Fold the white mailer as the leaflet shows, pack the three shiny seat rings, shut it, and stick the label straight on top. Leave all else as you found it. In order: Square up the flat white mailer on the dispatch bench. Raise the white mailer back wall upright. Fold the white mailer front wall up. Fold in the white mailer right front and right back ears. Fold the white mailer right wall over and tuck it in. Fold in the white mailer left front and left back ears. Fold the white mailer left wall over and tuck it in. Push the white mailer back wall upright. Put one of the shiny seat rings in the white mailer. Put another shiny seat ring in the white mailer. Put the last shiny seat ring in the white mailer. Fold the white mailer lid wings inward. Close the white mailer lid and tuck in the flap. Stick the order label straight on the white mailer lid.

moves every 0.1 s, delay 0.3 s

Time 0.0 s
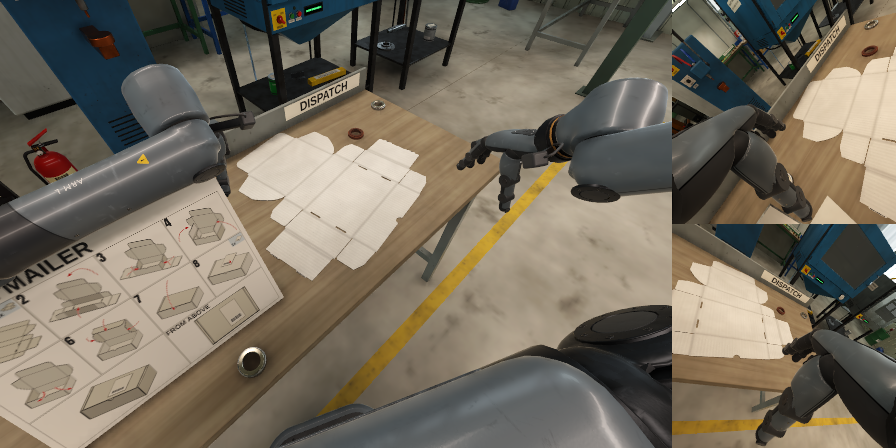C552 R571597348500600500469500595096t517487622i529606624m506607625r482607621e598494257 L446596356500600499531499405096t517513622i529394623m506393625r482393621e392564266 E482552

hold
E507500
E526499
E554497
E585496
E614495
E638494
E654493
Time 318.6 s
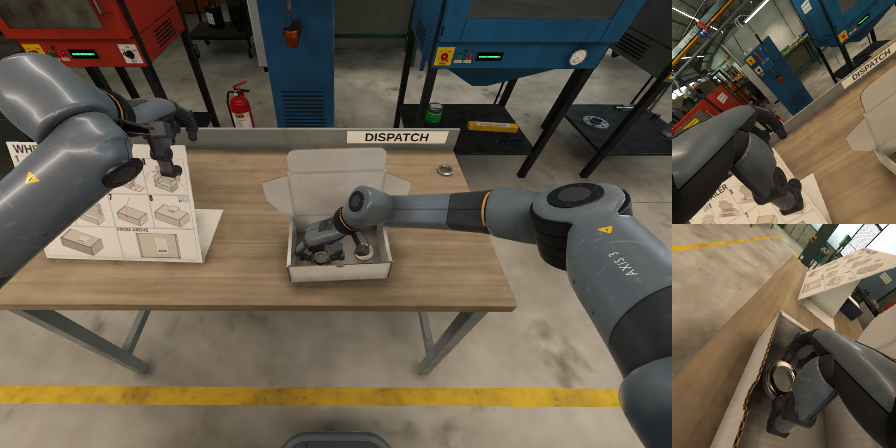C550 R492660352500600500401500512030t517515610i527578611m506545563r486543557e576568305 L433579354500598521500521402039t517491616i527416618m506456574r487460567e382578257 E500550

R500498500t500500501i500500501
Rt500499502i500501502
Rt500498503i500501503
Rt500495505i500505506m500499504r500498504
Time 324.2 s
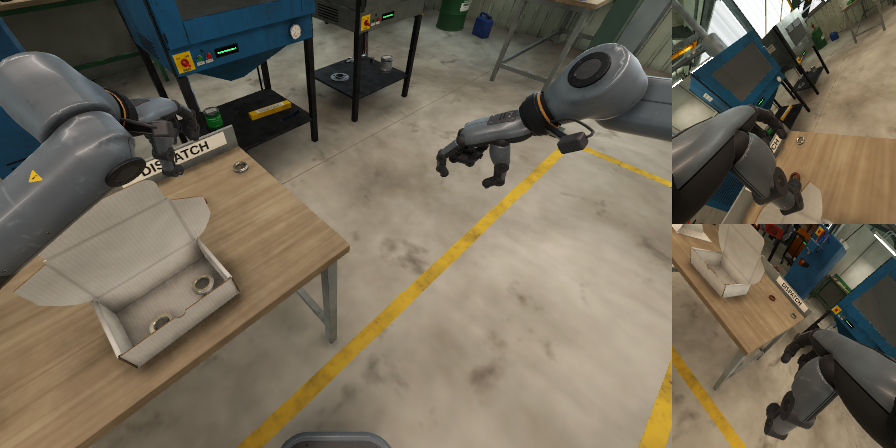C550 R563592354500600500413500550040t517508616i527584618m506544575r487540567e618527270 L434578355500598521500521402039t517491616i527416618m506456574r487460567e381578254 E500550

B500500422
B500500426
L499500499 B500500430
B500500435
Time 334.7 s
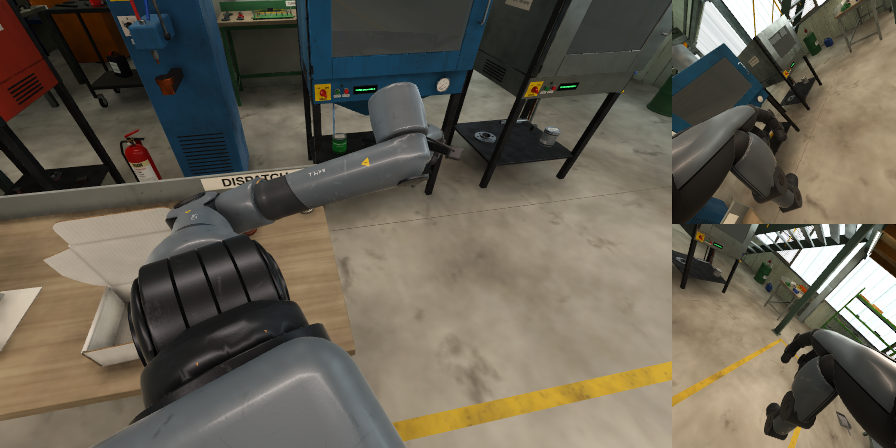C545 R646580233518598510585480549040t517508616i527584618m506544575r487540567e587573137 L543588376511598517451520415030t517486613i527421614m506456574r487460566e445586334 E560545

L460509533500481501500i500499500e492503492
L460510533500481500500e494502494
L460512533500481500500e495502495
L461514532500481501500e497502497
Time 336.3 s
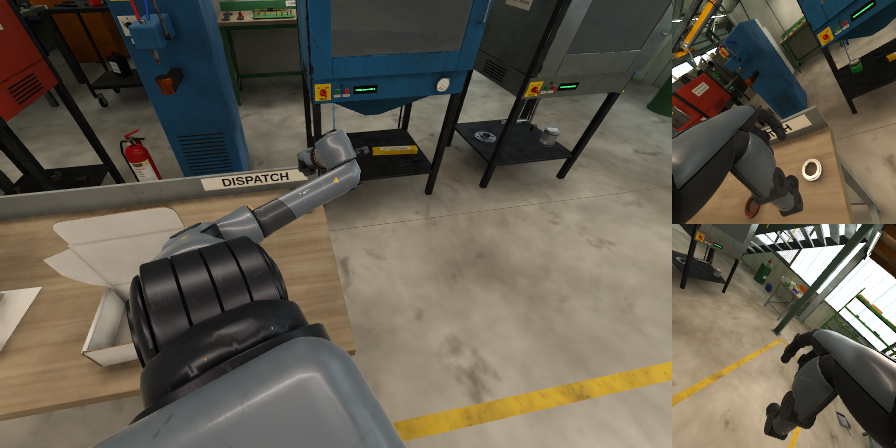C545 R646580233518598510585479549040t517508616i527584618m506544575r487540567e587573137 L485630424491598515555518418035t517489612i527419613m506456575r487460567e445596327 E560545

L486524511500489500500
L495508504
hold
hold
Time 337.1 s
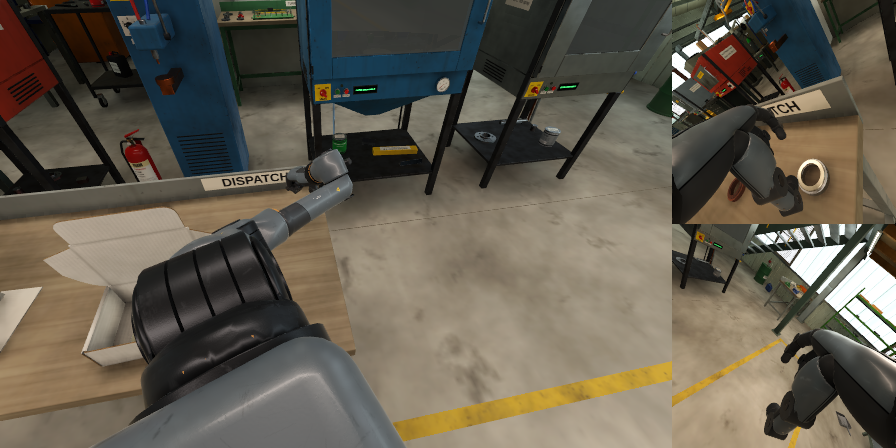C545 R646580233518598510585479549040t517508616i527584618m506544575r487540567e588573137 L473650433486598511577517439035t517489612i527419613m506456575r487460567e458599331 E560545

hold
L500500500
hold
hold
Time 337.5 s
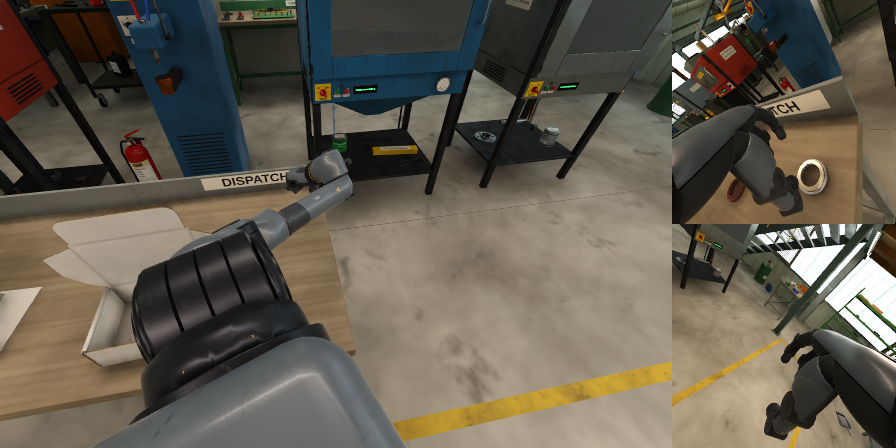C545 R646580233518598510585479549040t517508616i527584618m506544575r487540567e588573137 L473650433486598511577517439035t517489612i527419613m506456575r487460567e458598331 E560545

L504515499501500502500
L508530498502500503500
L507532499
L503525500
L500520500
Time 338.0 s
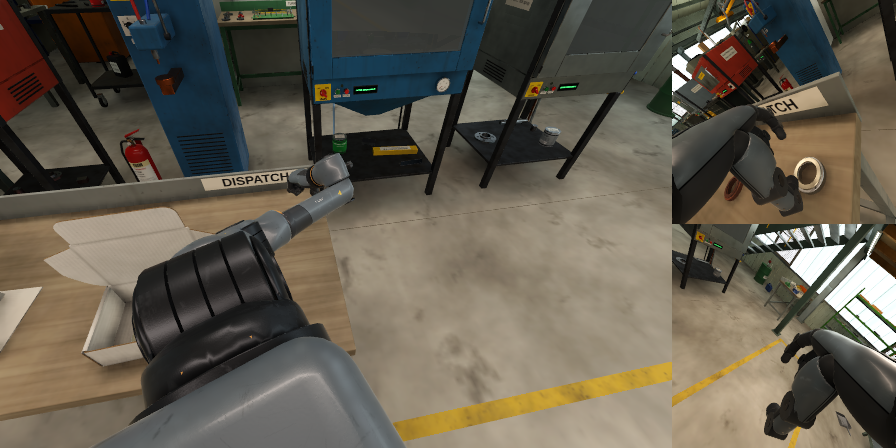C545 R646580233518598510585479549040t517508616i527584618m506544575r487540567e588573137 L475654433485598512577519439035t517489612i527419613m506456575r487460567e460599331 E560545

L499516499
L499509499
hold
hold
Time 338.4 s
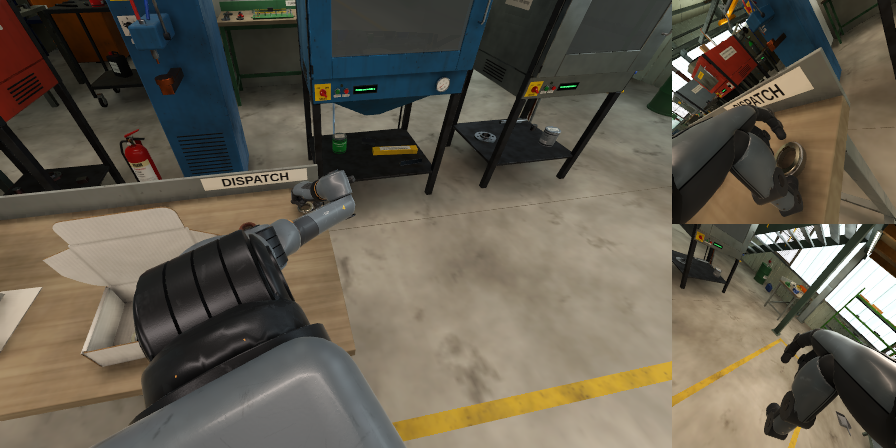C545 R646580233518598510585479549040t517508616i527584618m506544575r487540567e587573137 L476665433484598513576521439034t517489612i527419613m506456575r487460567e465601331 E560545

hold
L497502502
L494500504
L493500505t500501501
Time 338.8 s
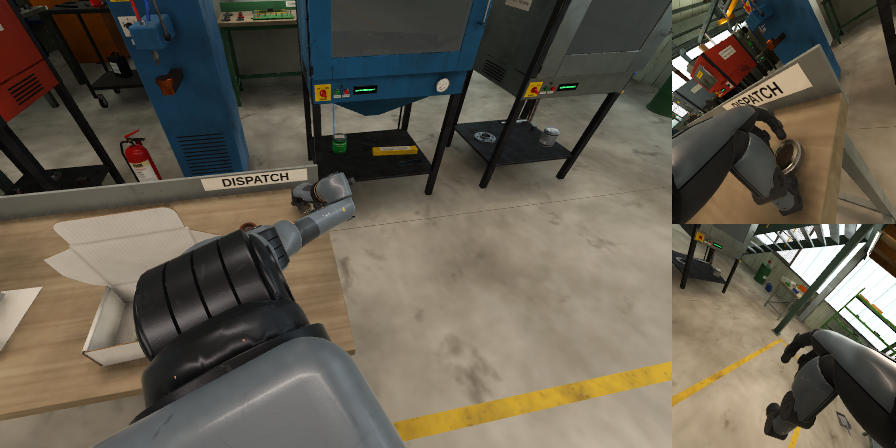C545 R646580233518598510585479549040t517508616i527584618m506544575r487540567e587573137 L476665433484598513576520439033t517488611i527419613m506456575r487460567e466602331 E560545

L494501505500500500500
L495503503497500496500
L497505502493500492500t500500501
L498507502491500490500t499500501
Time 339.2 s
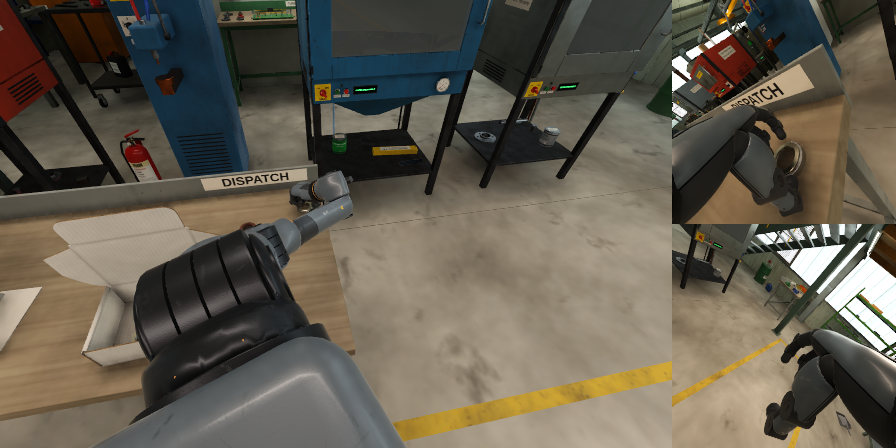C545 R646580233518598510585479549040t517508616i527584618m506544575r487540567e587573137 L474665435484598513576520439034t517489611i527419613m506456575r487460567e466601332 E560545

L498508501492500490500
L498507500494500493500
L499505500496500496500
hold
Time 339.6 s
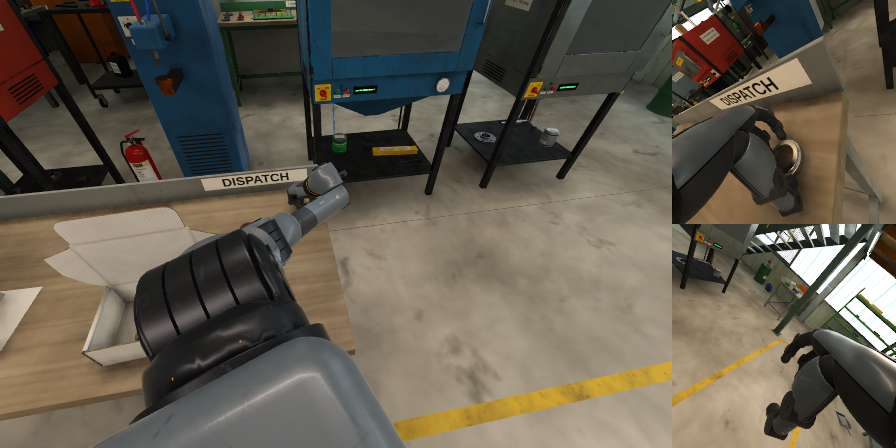C545 R646580233518598510585479549040t517508616i527584618m506544575r487540567e587573137 L473666435496600503578505437034t517488611i527419613m506456575r487460567e467600334 E560545

hold
Li500503497
Li500505497
hold
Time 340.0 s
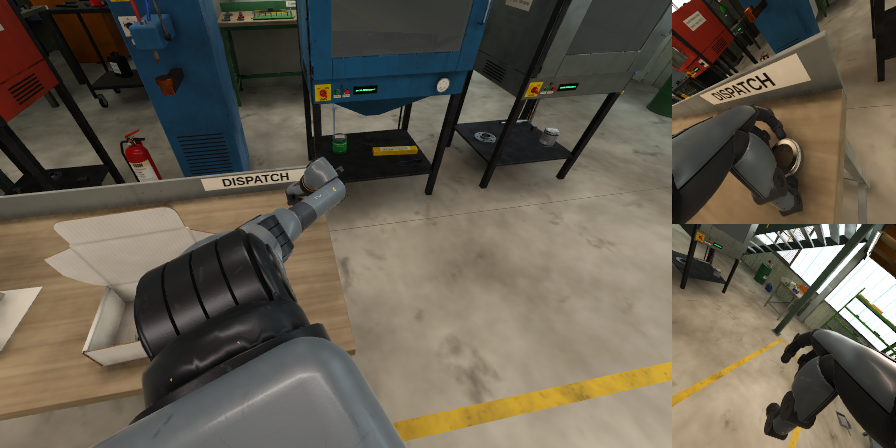C545 R646580233518598510585479549040t517508616i527584618m506544575r487540567e587573137 L473667435502600499578498437034t517489612i527420612m506456575r487460567e468598335 E560545

Lt500498500i500500501
Lt500496500i500502501m500500499r500500499
Lt501492500i500504500m500500497r500500497
Lt501492500i500506499
Lm500500497r500500497
Lt501493499i500505498m500500497r500500497
Lm500500497r500500497
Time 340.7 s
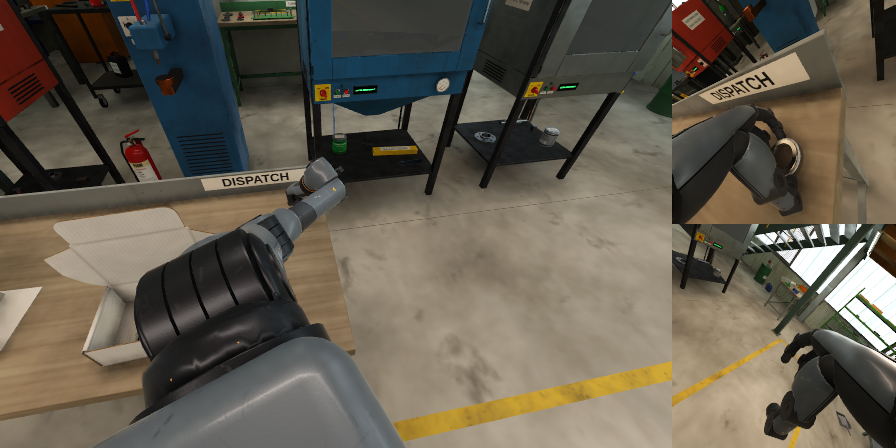C545 R646580233518598510585479549040t517508616i527584618m506544575r487540567e587573137 L474667435502600499578498437032t517488611i527422611m506456574r487460566e468598335 E560545

Lm500500497r500500497
Lt501492499i500506498m500500497r500500497
L499498500501500502500t501489499i499509498m500500497
L499493500m500500497r500499498
L499486501t501489498i499509497m500500497r500499498
L500478500501500501500
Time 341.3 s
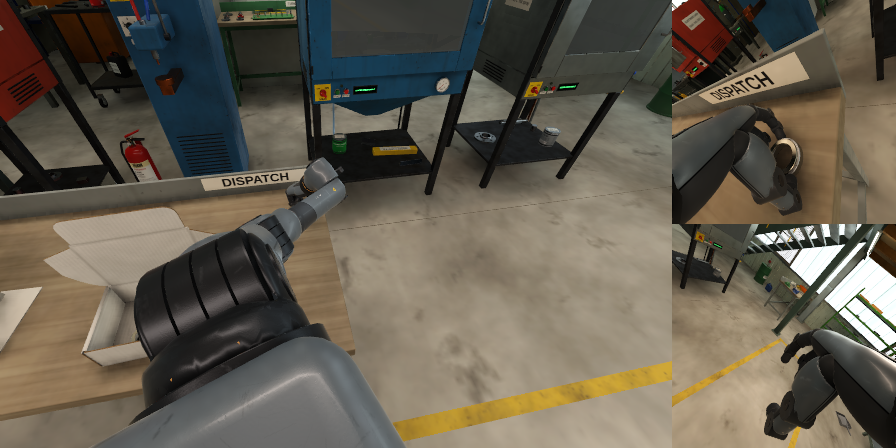C545 R646580233518598510585479549040t517508616i527584618m506544575r487540567e587573137 L474667435502600499578498437031t517487611i527423610m506456568r487460560e468598334 E560545

L500471499m500499498r500499499e485495500
L502465498500501500500
L512463490501507500500
L524464481502514500500
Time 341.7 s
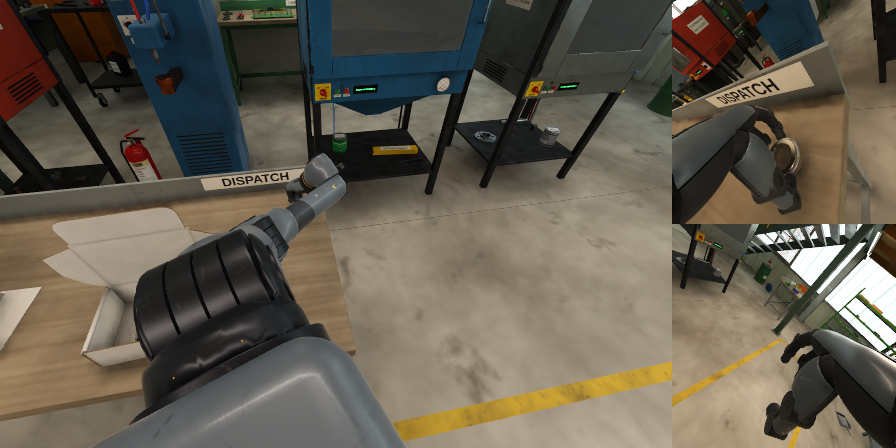C545 R646580233518598510585480549040t517508616i527584618m506544575r487540567e588573136 L473662435500600500578500437030t516486611i527423610m506456565r487459558e465598333 E560545

L530464475502518500500
L531463474502519499500i499510497r500499499
L531464474502519500500e478497490
L531464475502519500500e481495493
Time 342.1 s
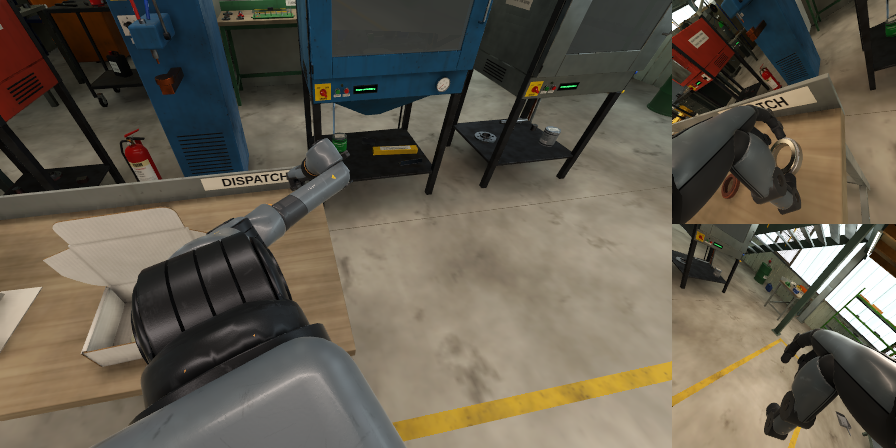C545 R646580233518598510585480549040t517508616i527584618m506544575r487540567e588573136 L480645429500600502569502427030t516486610i527423610m506455563r487458557e452598329 E560545

L531464475501519500500e485495495
L531464475501519499500e489495497
L531463475502518499500e491494499
L531463475502518500500
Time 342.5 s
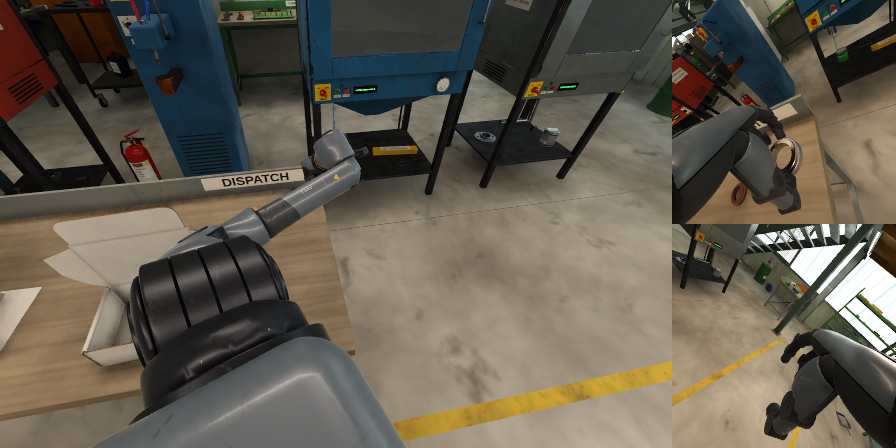C545 R646580233518598510585479549040t517508616i527584618m506544575r487540567e588573137 L492632420501600506549505413030t516486610i527423610m506455563r486457556e445597326 E560545

L531464475502519500500
L531464475502519500500
L530464475502519499500
L530464475502518499500
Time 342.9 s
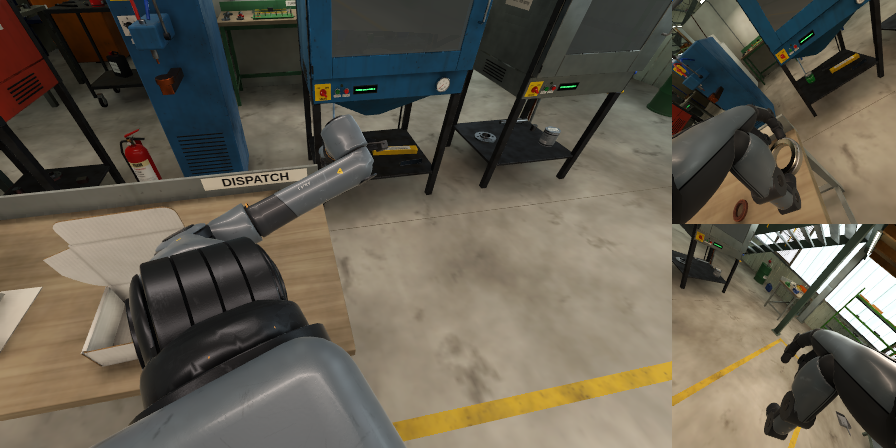C545 R646580233518598510585479549040t517508616i527584618m506544575r487540567e588573137 L505616409503600508524507403030t516486610i527423610m506455563r486457556e441595325 E560545

L531466474502518500500e504490510
L533468474502519500500e504490511
L535476472502519499500e507492510
L537483470502518499500
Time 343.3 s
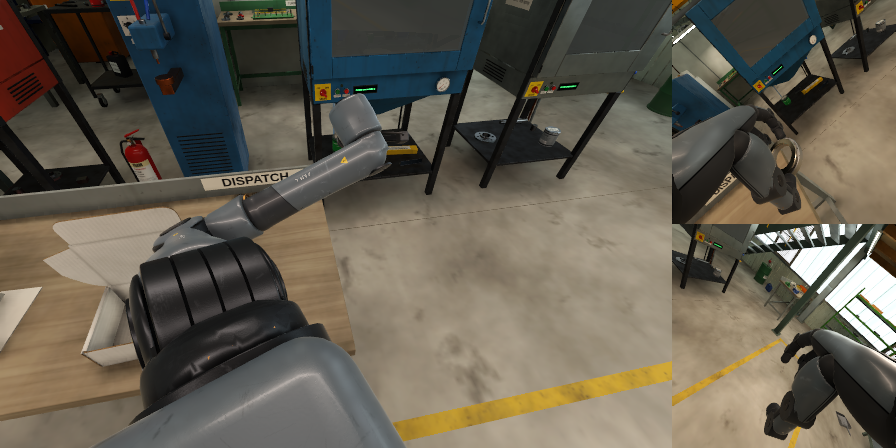C545 R646580233518598510585479549040t517508616i527584618m506544575r487540567e588573137 L518601398506599510496510401030t516486610i527423610m506455563r486457556e441593327 E560545

L539488468502518500500
L540490467502519500500t503490499
L541491466502519499500
L540491467502518499500
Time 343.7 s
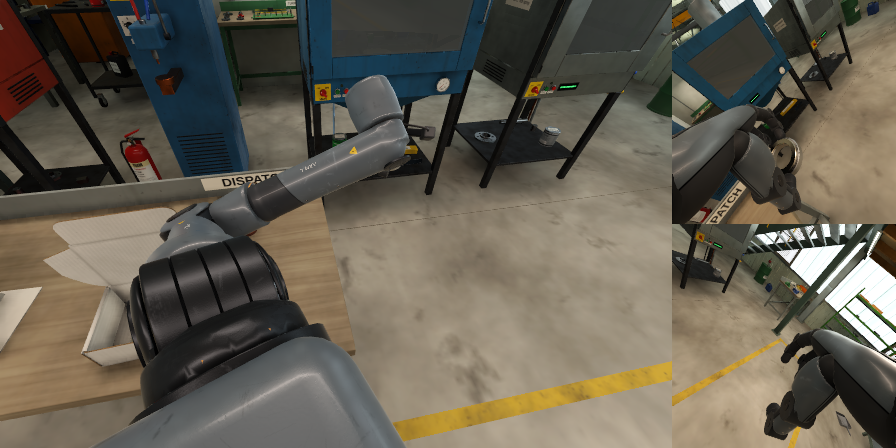C545 R646580233518598510585479549040t517508616i527584618m506544575r487540567e588573137 L535590385509599512466514407030t516486610i527423610m506455563r486457556e446589333 E560545

L540490467502518499500
L540491468502519499500
L540491467501519500500
L540491467502519500500
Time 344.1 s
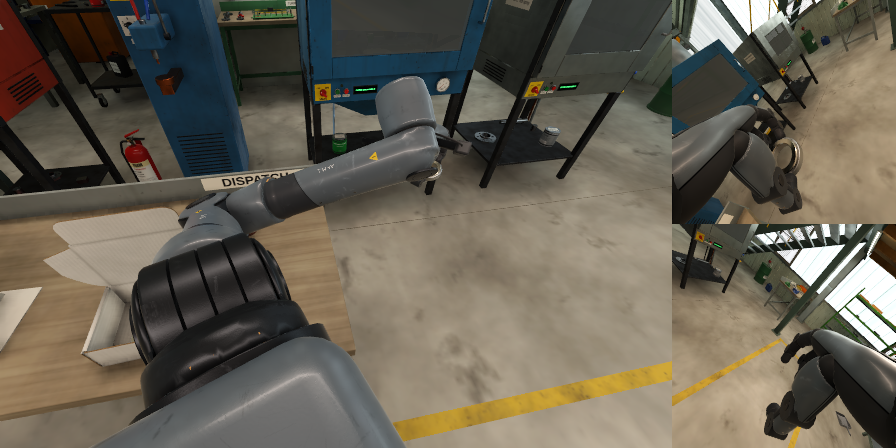C545 R646580233518598510585479549040t517508616i527584618m506544575r487540567e587573137 L550587372512598512445517418031t517486611i527423610m506455563r486457556e451587336 E560545

L541490467502518499500
L538491469501517499500
L524494481501511499500
hold
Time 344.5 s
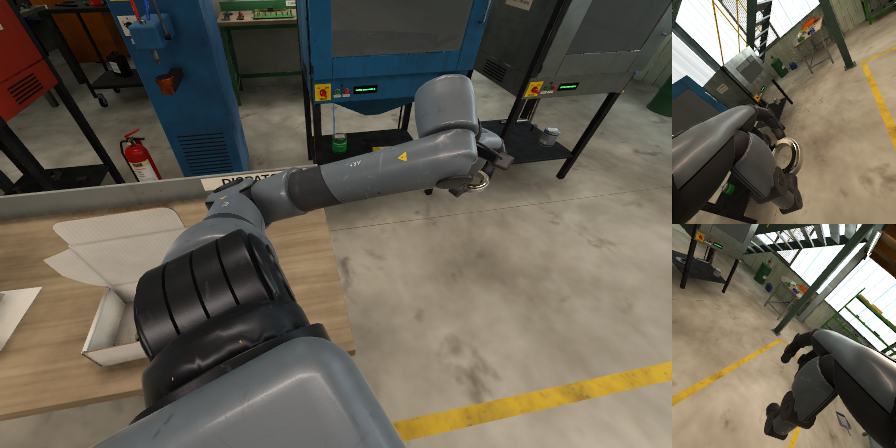C545 R646580233518598510585479549040t517508616i527584618m506544575r487540567e587573137 L567583358515598512425519437031t517486611i527423610m506455563r486457556e461584342 E560545

L500499500
hold
L499500500
B493500499
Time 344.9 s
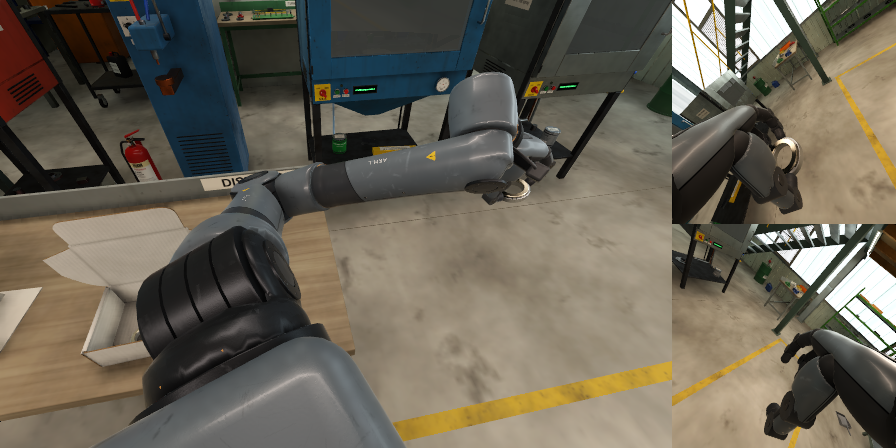C545 R646580233518598510585480549040t517508616i527584618m506544575r487540567e587573137 L578581350517598511415521451031t517486611i527423610m506455563r486457556e469582345 E560545

B482500497
B469500494
B457500491
B448501489
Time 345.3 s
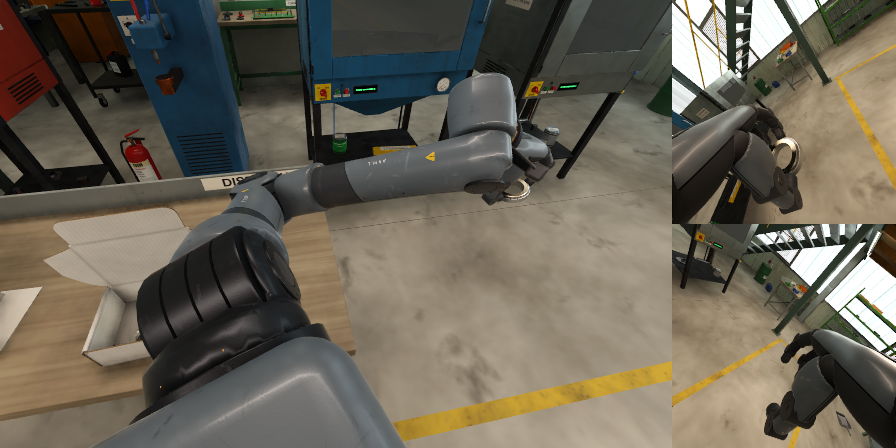C545 R645581233517598510585480549040t517508616i527584618m506544575r487540567e585573135 L578581349517598511416520450031t517486611i527423610m506455563r486457556e467582343 E560545

B440501488
B437501488
B436501490
B439501490
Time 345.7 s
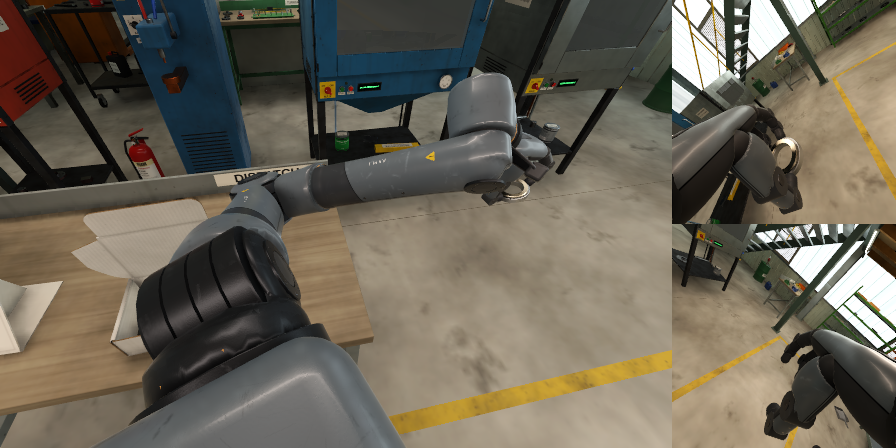C545 R646580233518598510585480549040t517508616i527584618m506544575r487540567e584573134 L578581350518598511416521450031t517486611i527423610m506455563r486457556e467583343 E560545

B443501491
B451500493
B460500495
B472500496
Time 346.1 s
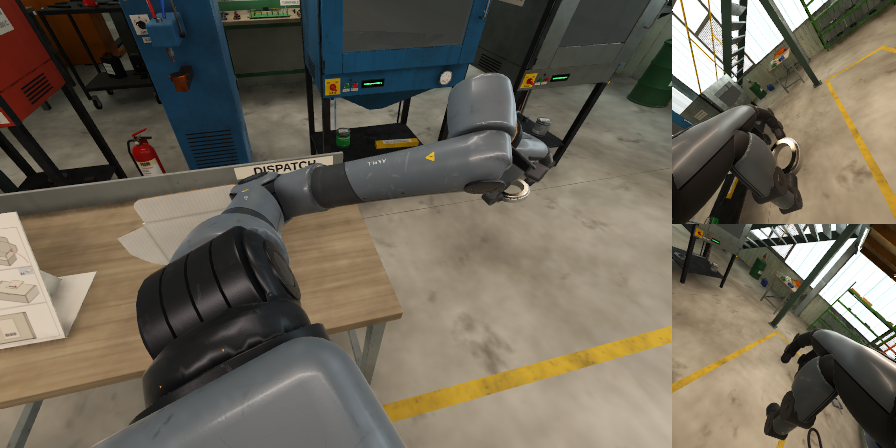C545 R646580233518598510585479549040t517508616i527584618m506544575r487540567e588573137 L578581350518598511416521450031t517486611i527423610m506455563r486457556e470583345 E560545

Lt500489498 B484500496
B495500500
B501500507
B502500516
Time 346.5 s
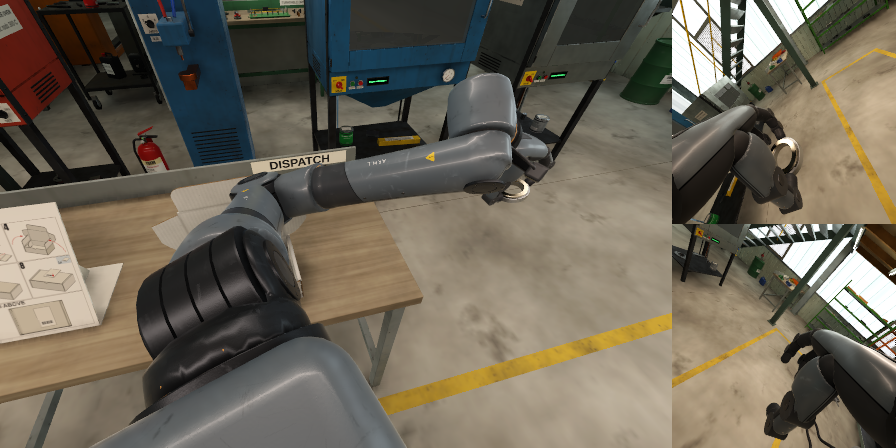C545 R646580233518598510585479549040t517508616i527584618m506544575r487540567e588573137 L578580350518598511416521451031t517486611i527423610m506455563r486457556e470583345 E560545

B500500525
R498498501 B499500532
L496498500 B500500539
B500500545
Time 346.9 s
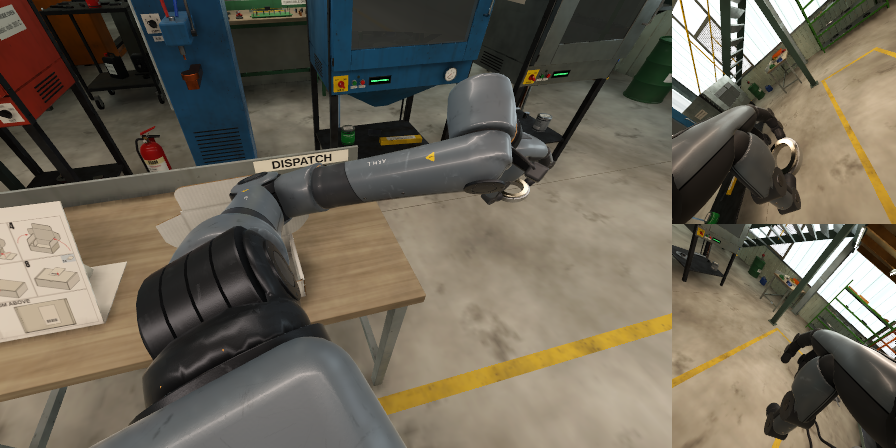C545 R646580233518598510585480549040t517508616i527584618m506544575r487540567e587573138 L578581350518598511416521450030t516486611i527423610m506455563r486457556e467582344 E560545

R501501501500499500500 B500500551
L500500501 B500500557
Lt503489498 B500500563
R498499501 B500500568
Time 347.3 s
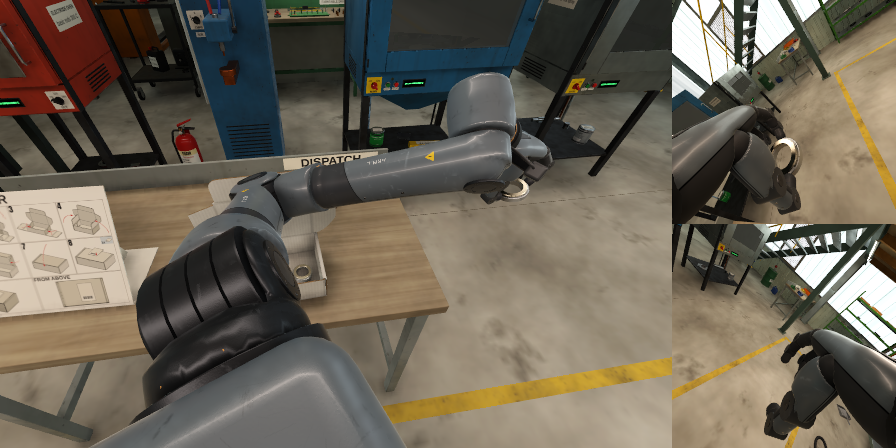C545 R646580233518598510585479549040t517508616i527584618m506544575r487540567e589573139 L578581350518598511416521450030t516486611i527423610m506455563r486457556e467583344 E560545

B500500572
B500500576
B500500580
B500500583
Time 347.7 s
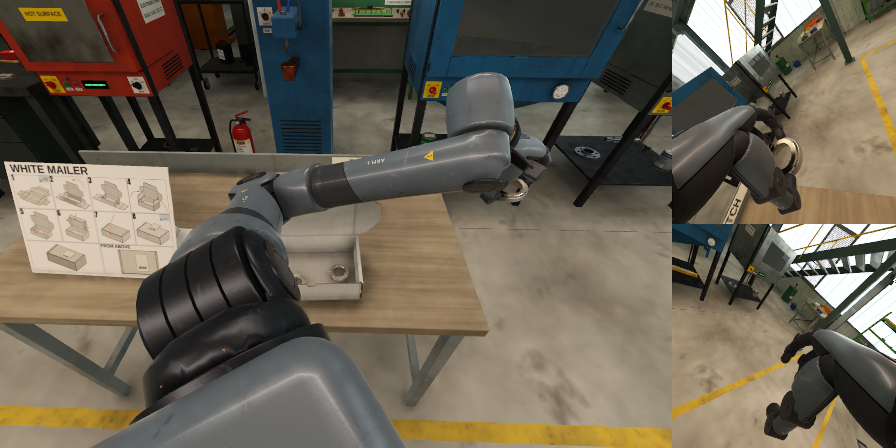C545 R646580233518598511584479550040t517508616i527584618m506544575r487540567e588573137 L577581350518598511416521450030t516486611i527423610m506455563r486457556e469583344 E560545

L499499500 B500500585
B500500585
B500500585
B500500585
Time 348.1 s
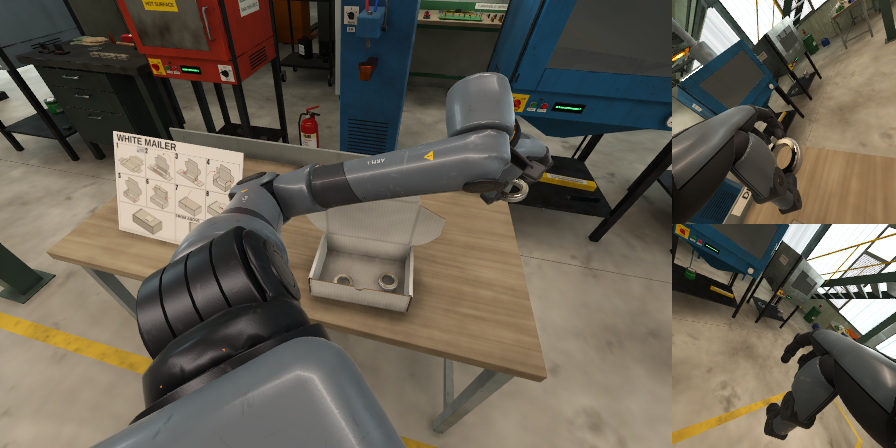C545 R646580233518598510584479550040t517508616i527584618m506544575r487540567e587573137 L577581350518598511416521450030t517486611i527423610m506455563r486457556e469583344 E560545

B500500585
B500500582
B500500580
B500500576
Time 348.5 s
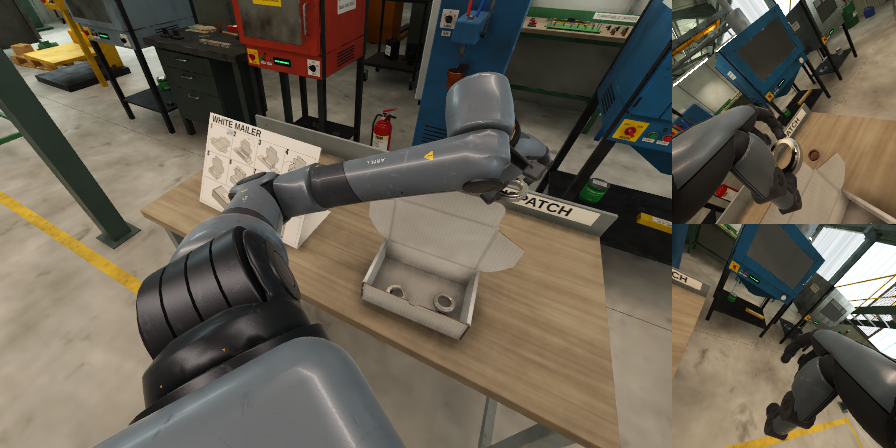C545 R646580233518598510584479550040t517508616i527584618m506544575r487540567e588573137 L577581350518598511416521450030t517486611i527423610m506455563r486457556e469583344 E560545

B500500572
B500500567
B500500563
B500500557
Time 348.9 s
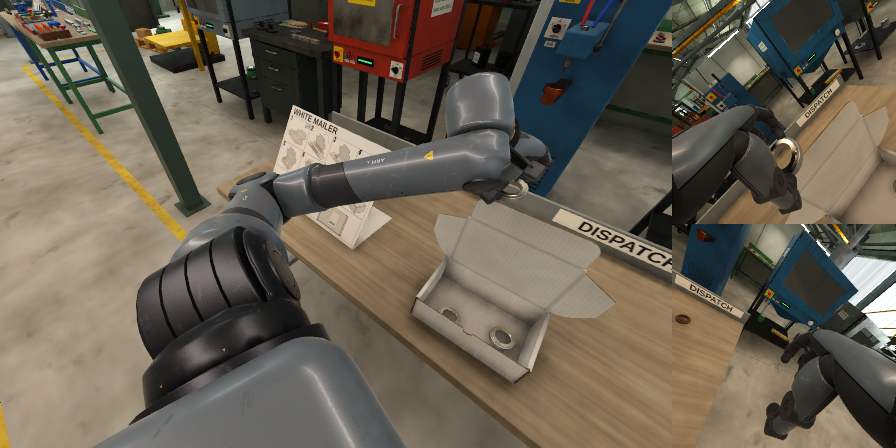C545 R646580233518598510584479550040t517508616i527584618m506544575r487540567e588573137 L577581350518598511416521450030t517486611i527423610m506455563r486457556e469583344 E560545

B500500551
R500500499 L500499499 B500500544
R500500498 B500500538
L501499499 B500500530
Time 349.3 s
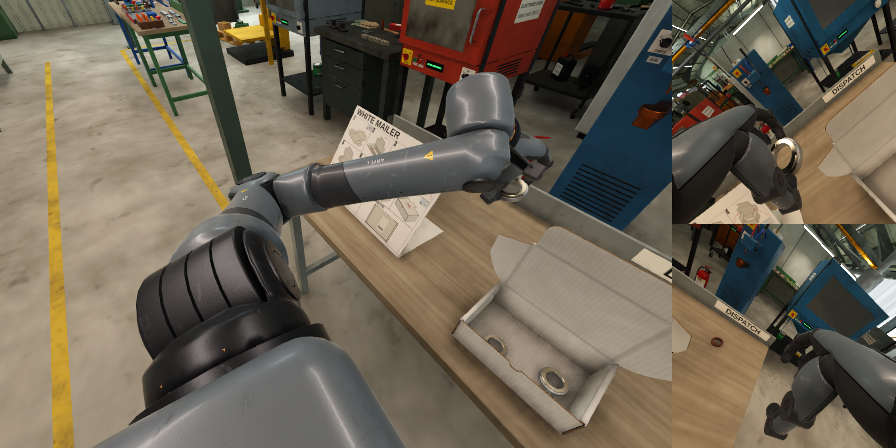C545 R646580233518598510584479550040t517508616i527584618m506544575r487540567e588573137 L577581350518598511416521450030t517486611i527423610m506455563r486457556e469583344 E560545

Le499497502 B500500522
B500500514
R500500498 L501500498 B500500507
hold
